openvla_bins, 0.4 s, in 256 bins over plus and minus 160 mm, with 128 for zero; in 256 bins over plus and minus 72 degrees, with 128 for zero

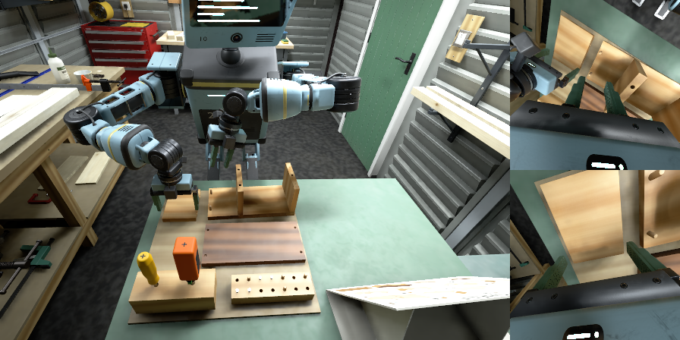R -254 120 796, -3 78 63, 100 -2 8, 110. L -116 -22 789, -29 84 46, 90 7 44, 36. Base. Camera 1461, 4 -78 -63

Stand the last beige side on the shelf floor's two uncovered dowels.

126 136 138 128 131 124 255 128 128 128 128 128 128 84 128 128 128
